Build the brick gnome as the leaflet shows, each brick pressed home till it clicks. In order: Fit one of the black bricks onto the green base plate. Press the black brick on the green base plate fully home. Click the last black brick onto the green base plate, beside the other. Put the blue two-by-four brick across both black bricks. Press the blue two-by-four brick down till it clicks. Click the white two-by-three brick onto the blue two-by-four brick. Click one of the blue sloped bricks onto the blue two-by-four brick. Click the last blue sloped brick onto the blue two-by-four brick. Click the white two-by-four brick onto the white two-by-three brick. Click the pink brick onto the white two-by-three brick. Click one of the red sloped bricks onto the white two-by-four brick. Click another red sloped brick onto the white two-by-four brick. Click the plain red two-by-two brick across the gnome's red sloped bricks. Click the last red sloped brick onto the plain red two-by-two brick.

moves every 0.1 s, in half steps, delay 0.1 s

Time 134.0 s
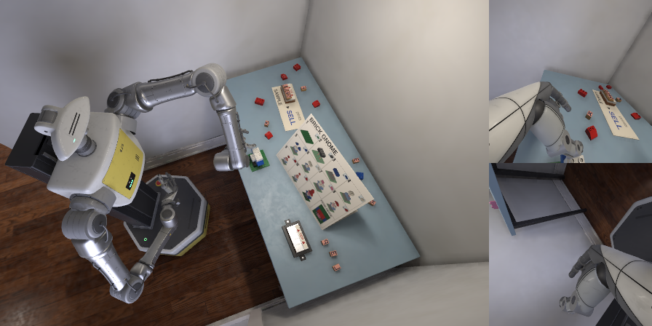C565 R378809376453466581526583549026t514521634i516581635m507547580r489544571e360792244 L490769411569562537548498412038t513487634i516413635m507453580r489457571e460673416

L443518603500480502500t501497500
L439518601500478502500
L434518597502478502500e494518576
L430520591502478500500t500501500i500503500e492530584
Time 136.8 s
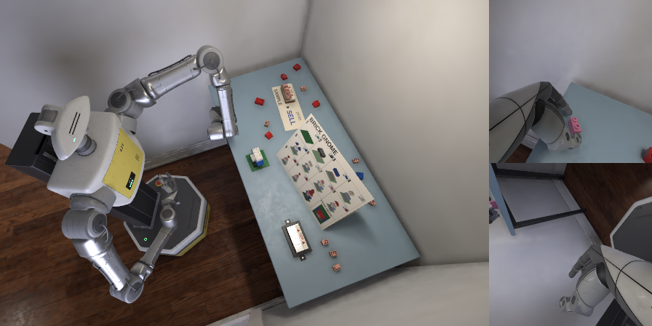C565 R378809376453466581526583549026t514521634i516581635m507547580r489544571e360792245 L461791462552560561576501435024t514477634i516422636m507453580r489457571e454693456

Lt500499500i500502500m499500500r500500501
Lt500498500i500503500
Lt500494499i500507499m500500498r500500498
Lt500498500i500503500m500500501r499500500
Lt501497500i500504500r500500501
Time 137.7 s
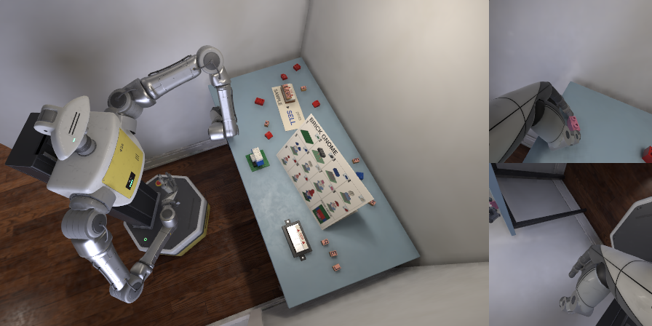C565 R378809376453466581526583549026t514521634i516581635m507547580r489544571e360792245 L461791462552560560575500434015t515472634i517429635m507453579r489457570e454693456

Lt501484496i502514496m500500497r500500497
Lt501484496m500500497r500500497
Lt501484496m500500497r500500497
Lt501484496m500500497r500499497
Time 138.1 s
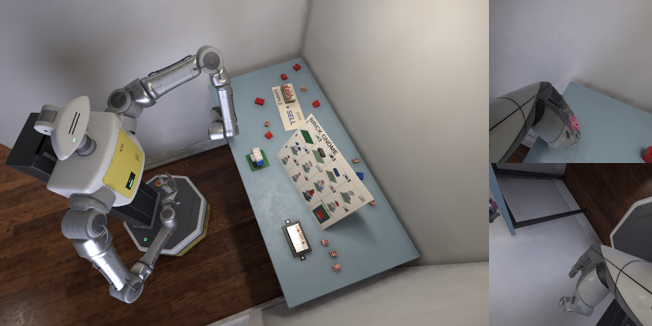C565 R378809376453466581526583549026t514521634i516581635m507547580r489544571e360792245 L461791462552560560575500434014t515472634i517429635m507453574r489457566e454693456

L498494500t501484496m500500497r500499497
L498476500t501484496m500500497r500499497
L498456494t501484496m500500497r500499497
L501444468500506500500t501484496m500499498
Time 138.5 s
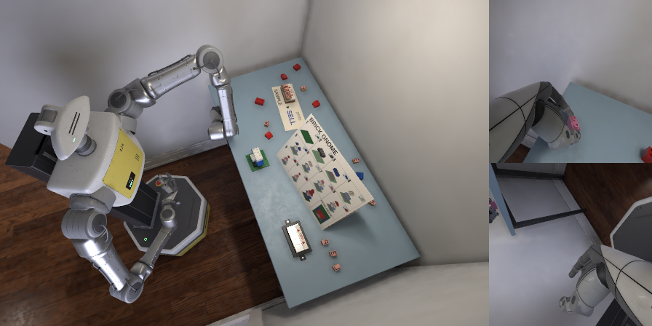C565 R378809376453466581526583549026t514521634i516581635m507547580r489544571e360792245 L461788462552560560575500434014t515471634i517429635m507453570r489455562e453690457

L505442440500510500500t501484496m500499498r500499499
L510452413500514498500t501484496m500499499r500499499
L514464403500516498500t501484496m500499499
L519470399500518500500t501484496
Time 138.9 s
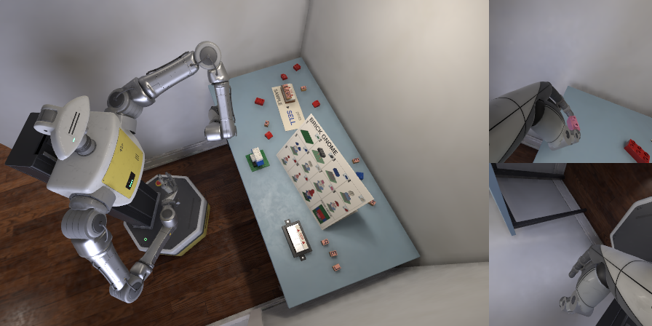C565 R378809376453466581526583549026t514521634i516581635m507547580r489544571e360792245 L463778448557560556570499429015t515471634i517429635m507452568r489454560e456684448

L523472401500518500500t501484496
L530472403500518498500t501484496e520484419
L532470404500518498500t501484496
L538470406498518500500t501484496
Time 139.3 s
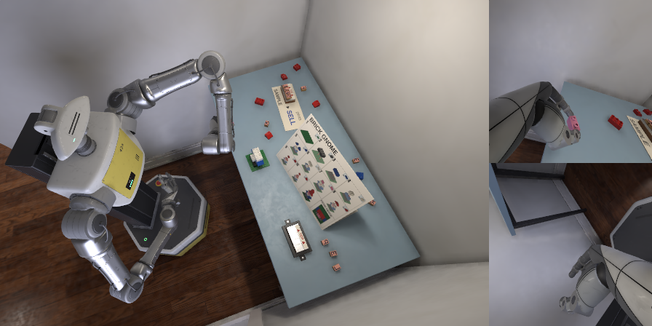C565 R378809376453466581526583549026t514521634i516581635m507547580r489544571e360792245 L469772428564560548561500420015t515471634i517429635m507451568r489454560e460681432

L540472406498518500500t501484496e504468422
L542472408498518498500t501484496e500462410
L540474406500520498500t501484496e498470416
L540476406498520500500t501484496e497484430
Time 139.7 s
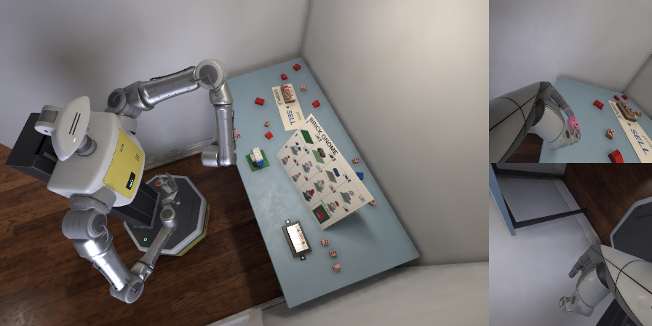C565 R378809376453466581526583549026t514521634i516581635m507547580r489544571e360792245 L478766408569560539550499414015t515471634i517429635m507451568r489454560e460675416

L540482406498518500500t501484496
L542488410498518498500t501484496
L538500420498516498500t501484496
L532514450498512500500t501484496
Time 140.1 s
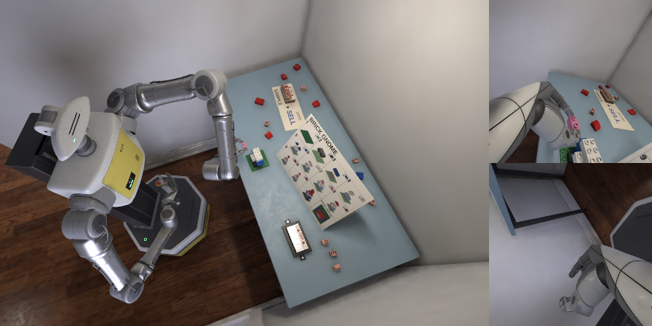C565 R378809376453466581526583549026t514521634i516581635m507547580r489544571e360792244 L486764389574561530539498408015t515471634i517429635m507451568r489454560e460675403

L521526481500508500500t501484496
L512522501t501484496
L504512504t501484496
Lt501484496
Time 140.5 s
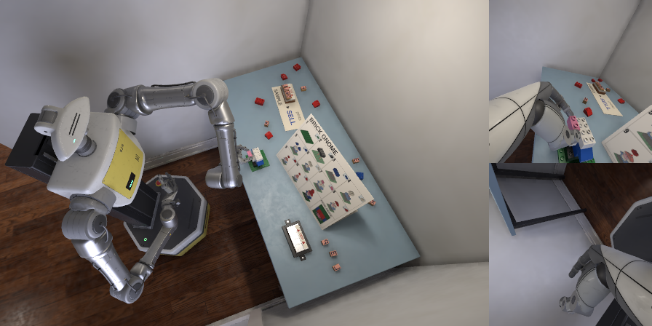C565 R378809376453466581526583549026t514521634i516581635m507547580r489544571e360792244 L491768384575561527535498406015t515471634i517429635m507451568r489454560e461678401

Lt501484496
Lt501484496
Lt501484496
Lt501484496
Lt501484496
L496498504t501484496
Lt501484496
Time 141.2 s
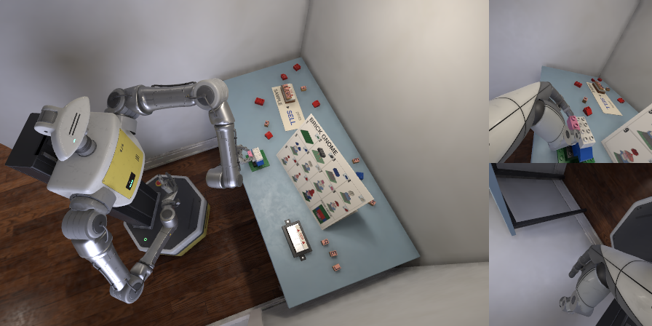C565 R378809376453466581526583549026t514521634i516581635m507547580r489544571e360792244 L491768384575561527535498406015t515471634i517429635m507451568r489454560e461678401

L498498504t501484496
Lt501484496
Lt501484496
Lt501484496
L502500500498502500500t502480494i502519495
L508504502t502478493i502520494
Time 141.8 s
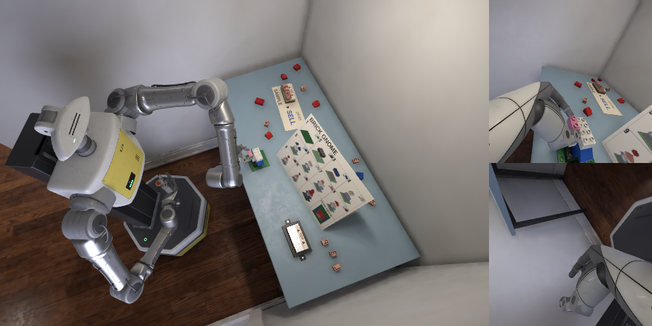C565 R378809376453466581526583549026t514521634i516581635m507547580r489544571e360792244 L491768384575561527535498406015t515471634i517429635m507451568r489454560e461678401

L512512501498502500500t503478493i503521493
L508524502t502478493
L504526502t502478493
L502518506t502479494
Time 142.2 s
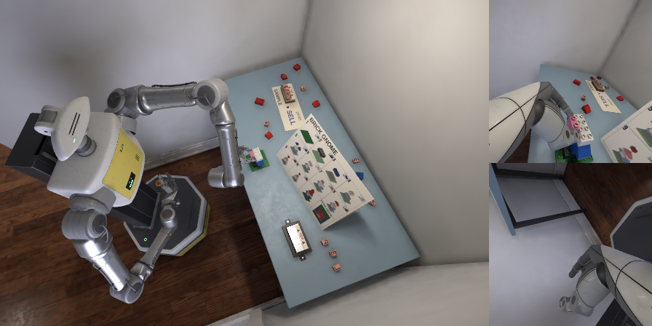C565 R378809376453466581526583549026t514521634i516581635m507547580r489544571e360792244 L493772384575561525534497406014t515470633i517429635m507451568r489454560e461681401

L502510506t502479494i503521493
L500506506t502479494
L500504504t502479494i502520494
L500502504t502480494i502519494
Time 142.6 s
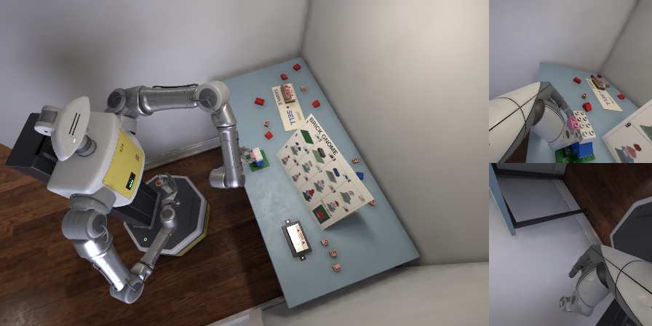C565 R378809376453466581526583549026t514521634i516581635m507547580r489544571e360792244 L494774385575561525534497406014t515471634i517429635m507451568r489454560e462683401

L498502502t502478493i503521493
L498504502t502478493
L498504500t502478493i504522493
L498506500t502478493
